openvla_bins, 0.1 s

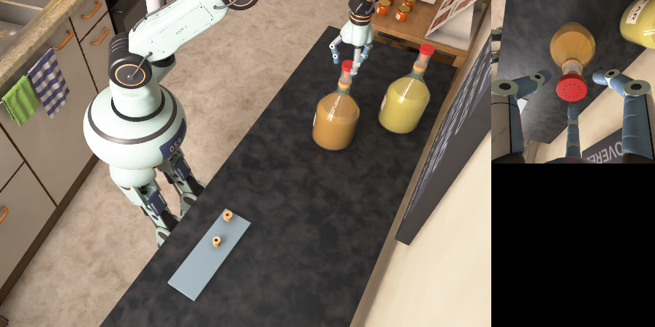R 323 -308 1306, 0 65 76, 87 38 -32, 65, tips 0 -42 146, 34 20 146, -35 20 146. Base. Camera 1945, 0 -60 -80

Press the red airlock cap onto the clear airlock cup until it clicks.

128 128 128 128 128 128 134 128 128 128 128 128 128 128 128 128 128 128 128
